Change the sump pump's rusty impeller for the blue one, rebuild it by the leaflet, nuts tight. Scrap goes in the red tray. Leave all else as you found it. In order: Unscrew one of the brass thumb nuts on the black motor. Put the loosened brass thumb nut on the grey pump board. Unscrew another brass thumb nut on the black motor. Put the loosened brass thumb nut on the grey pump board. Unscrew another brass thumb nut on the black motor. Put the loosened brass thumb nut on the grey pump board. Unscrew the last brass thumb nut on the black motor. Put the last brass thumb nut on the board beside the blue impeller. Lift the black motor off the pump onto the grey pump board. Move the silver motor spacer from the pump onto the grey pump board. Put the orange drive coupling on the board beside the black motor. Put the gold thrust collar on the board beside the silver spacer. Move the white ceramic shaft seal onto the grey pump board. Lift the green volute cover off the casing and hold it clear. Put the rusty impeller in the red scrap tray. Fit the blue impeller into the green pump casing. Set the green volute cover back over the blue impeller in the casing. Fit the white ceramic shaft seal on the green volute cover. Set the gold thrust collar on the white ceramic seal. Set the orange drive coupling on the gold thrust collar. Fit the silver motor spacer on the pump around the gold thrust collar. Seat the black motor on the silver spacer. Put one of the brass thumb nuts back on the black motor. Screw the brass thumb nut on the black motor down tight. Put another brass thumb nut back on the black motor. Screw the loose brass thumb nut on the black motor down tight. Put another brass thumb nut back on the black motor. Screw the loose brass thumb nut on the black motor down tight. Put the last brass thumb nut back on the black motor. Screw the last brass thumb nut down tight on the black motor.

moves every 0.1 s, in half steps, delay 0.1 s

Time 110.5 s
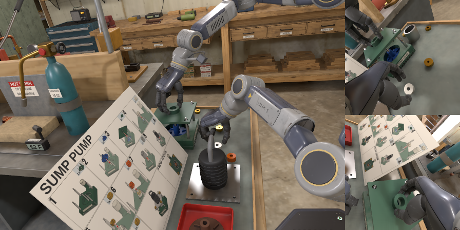C529 R485604446500600500414500448034t515521624i524571625m505570625r490543556l478541551e564527508 L519627426500600500583500445042t515482624i524425625m506425625r490459566l479461559e558586334

R504494495e495498496
R505492495e497500497
R507492496e498500499
R506492500
hold
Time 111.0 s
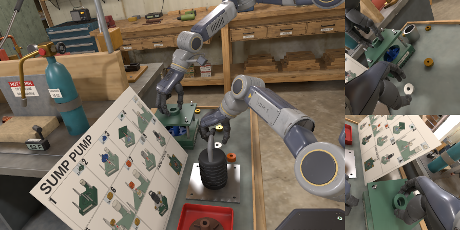C529 R485605446500600500414500448034t514521624i524571625m505570625r490543556l478541551e564527508 L519627426500600500583500445042t515482624i524425625m506425625r490459566l479461559e558586334

R502492501
R500492500
R501494498
R503498497
hold
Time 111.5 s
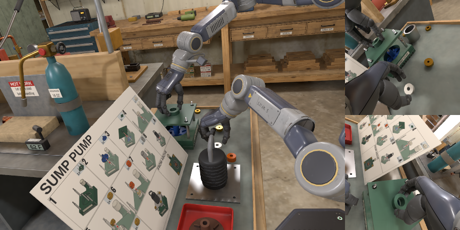C529 R485605446500600500414500448034t515521624i524571625m505570625r490543556l478541551e564528508 L519627426500600500583500445042t515482624i524425625m506425625r490459566l479461559e558586334

hold
R503490497
hold
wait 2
R503508497 L505518495t500498500m500501500
R503524497e495518495 L508536494t500492499i499503500m500503499r500500499l500500499
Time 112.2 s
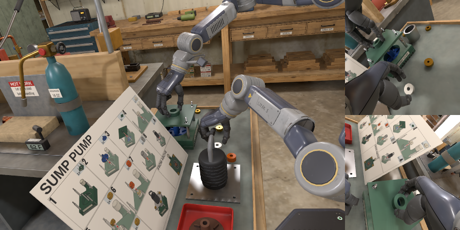C529 R485606446500600500414500448034t515521624i524571625m505570625r490543556l478541551e564529507 L518627426500600500583500445042t515482624i524425625m506425625r490459566l479461559e559587334

R505530497e492522492 L507528496t500495500i500504500m500505500r500500501l501500500
R502528499e492518492 L502510499t500496500i500504500
R502528499e494522492 L502502499t500498500i500504500m500504500l500500501
R502526499e494520492 Lt500497500i500504500m500504500
R502516499e497516495 Lt500497500i500504500m500504500
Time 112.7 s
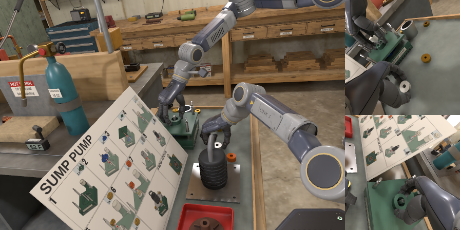C529 R485615446501600500414500448034t515521624i524571625m505570625r490543556l478541551e563534506 L519632425500600500583500445032t515476624i524429625m506430625r490459566l479461559e561588333

R503514497t504534488i497482495m500482492e497512495 Lt500496500i500504500m500504500
R502506499t501512498i499494499m500494498 Lt500496500i500504500m500499500
Rt500499500i500501500m500501500 Lt499500500i500504500m500499500
Rt500498500i500502500m500502500 Lt500495499i500501500m500502500r500500499
Rt500498500i500503500m500503500 Lt501487497i499504498m500507498r500500497l500499498
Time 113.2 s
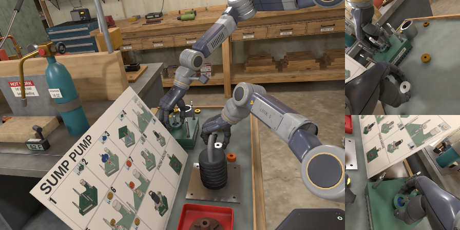C529 R485620446500600500414500448037t515519624i524572626m505571625r490543556l478541551e562536505 L519632425500600500583500445027t515475625i524434626m506432625r490459566l478461560e561588333

Rt500497500i500504500m500504500 L502498499t502480495i499508498m499509497l501500497
R504496499t500492500i500509500m500509500r500499502l500500503 L501494498t502479494i499509498m499509497r500500497l501499497
R502474499t500494500i500505500m501506500r500498506l500499503 Li499510497m500510497r500500497l501499497
R502448499t501506500i500495500m501495500r500498509l501498508 Li498511497
R505434504500506500500t501515498i499492499m500492499r500499506l501498506e506450510 Lm500510496r500500497l500500498
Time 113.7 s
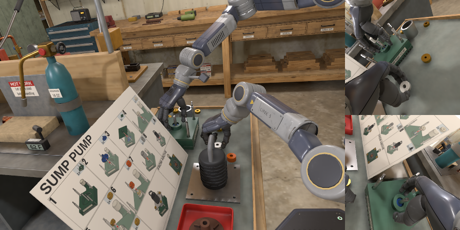C529 R485617446500600500414500448053t514512625i524580626m506580625r490542559l478541553e563535506 L519632425500600500583500445023t516472624i524434625m506434625r490459562l479460556e561588333

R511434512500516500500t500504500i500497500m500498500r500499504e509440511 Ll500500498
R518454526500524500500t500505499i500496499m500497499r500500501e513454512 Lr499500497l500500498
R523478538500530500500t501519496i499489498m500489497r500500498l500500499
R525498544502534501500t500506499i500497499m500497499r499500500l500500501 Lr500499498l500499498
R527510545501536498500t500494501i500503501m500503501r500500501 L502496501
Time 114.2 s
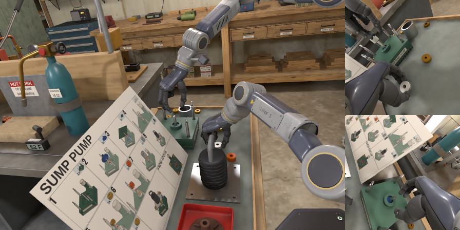C529 R488604452500600500407500463027t515527623i523569624m506570624r490540565l479539559e567522510 L519632425500600500583500445023t516473624i524435625m506434625r490459558l479460553e561587333

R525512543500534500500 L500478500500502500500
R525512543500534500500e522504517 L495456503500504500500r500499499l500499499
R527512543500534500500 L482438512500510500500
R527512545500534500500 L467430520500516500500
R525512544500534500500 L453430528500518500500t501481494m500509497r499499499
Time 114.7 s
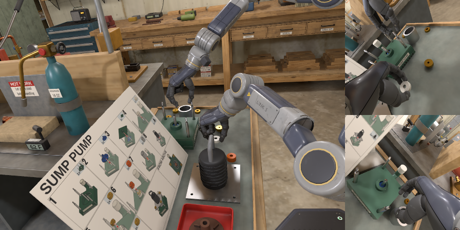C529 R495607464500600500400500496035t515522624i523572625m506573625r490540566l479539560e574523515 L517624426500600500581500442021t516471624i524436625m506435625r490458557l478458551e556585334

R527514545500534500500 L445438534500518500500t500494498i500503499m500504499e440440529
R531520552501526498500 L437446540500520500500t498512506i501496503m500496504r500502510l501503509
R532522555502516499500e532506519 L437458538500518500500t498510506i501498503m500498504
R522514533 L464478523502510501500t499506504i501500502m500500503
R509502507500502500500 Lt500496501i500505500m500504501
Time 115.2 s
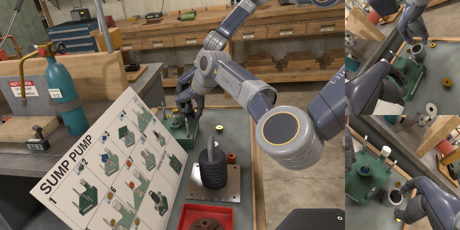C529 R502612479500600500402500522036t515521624i523572625m506573625r490540566l479539560e582527520 L501608436501600499570499428007t515463624i523441625m506441625r490460564l479461558e541570343

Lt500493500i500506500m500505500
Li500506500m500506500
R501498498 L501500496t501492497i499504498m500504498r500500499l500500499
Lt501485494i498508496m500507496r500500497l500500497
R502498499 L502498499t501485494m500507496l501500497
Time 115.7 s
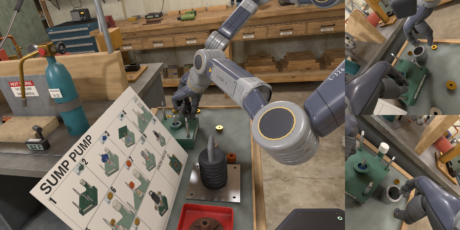C529 R503613480500600500403500523036t515521624i523572625m506573625r490540566l479539560e583527521 L500607437500600500569500427000t515457624i523448625m506448625r490460565l479461559e541569343

R509510511 L518506488500496500500t501490496i499504498m500504498
R523532542 L550522469500486500500t501504500i500494501m500493500r500500501l500500501
R530554554 L571538456500478500500t500520501i501481501m501481501r500500502
R523564538e523540507 L570552458500476500500t500526501i501481500m501480500r500500502l500500502
R512554518e505540497 L553564467500480500500i500483500m499484501r500500502
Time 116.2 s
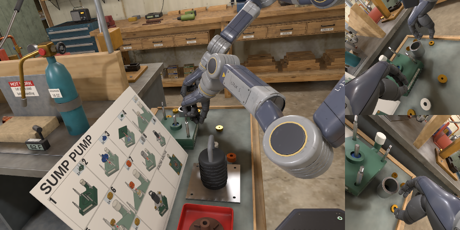C529 R507620487501600500403501523036t515521624i523572625m506573625r490540566l479539560e589531523 L509612432500600500575500434006t516461624i524441626m507440625r490460564l479461558e547576338

R503526503e501520498 L528570481500484500500m499492500l500500501
R501506498e498504499 L511558491498488499500
Re496500499 L504530495
L502506499
hold
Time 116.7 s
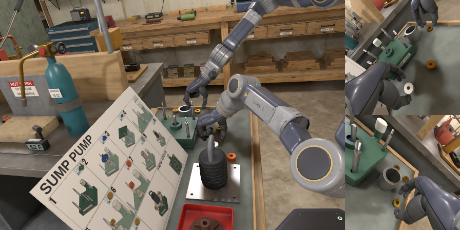C529 R508627490500600500403500523036t515521624i523572625m506573625r490540566l479539560e590536523 L516627427500600500584500445043t515482624i524424626m507424625r490460566l479461560e557585336

hold
L502518499t500497500i500502500m500501500
L503536497t500491499i500505499m500504499r500500498l500500499e511506499
L503528497t500494500i500506500m500505500r499500500l501500500e507504498
L502510499t500496500i500505500m500504500r500500501e502502499
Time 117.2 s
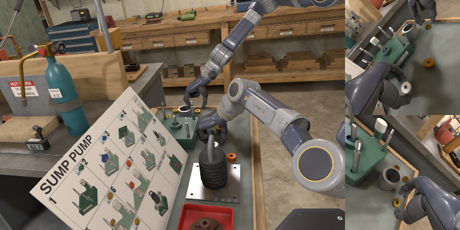C529 R508627490500600500403500523036t515521624i523572625m506573625r490540566l479539560e590536523 L517632427500600500584499445034t515477624i524428625m507427625r490460565l479461559e558586336

Lt500498500i500504500m500504500r500500501l500500501
Lt500497500i500506500m500504500
Lt500497500m500504500
L502502499500500500500t500502500i500506499m500499500
Li500508499
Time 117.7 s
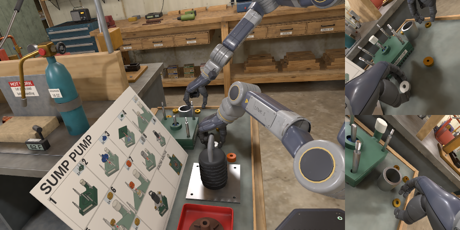C529 R508627490500600500403500523036t515521624i523572625m506573625r490540566l479539560e590536523 L516632427500600500584500445027t515474624i524432626m507432625r490460566l478461560e558586336

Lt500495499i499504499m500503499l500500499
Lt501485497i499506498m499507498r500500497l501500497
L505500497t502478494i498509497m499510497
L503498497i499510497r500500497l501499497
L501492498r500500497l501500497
